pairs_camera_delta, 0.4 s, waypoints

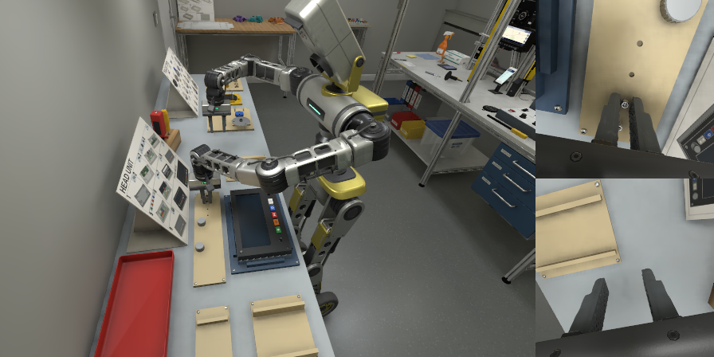R -208 -206 1183, -5 76 64, -98 8 -17, 40. L -231 82 1080, -5 76 64, -98 7 -17, 12. Base. Camera 1645, 5 -76 -64

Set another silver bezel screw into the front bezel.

R: rotation rx=+0.0 ry=+0.0 rz=+0.0 | L: position x=+1 y=-4 z=-4 grip=-12 | base forward=+0 left=+0 turn_left=+0.0
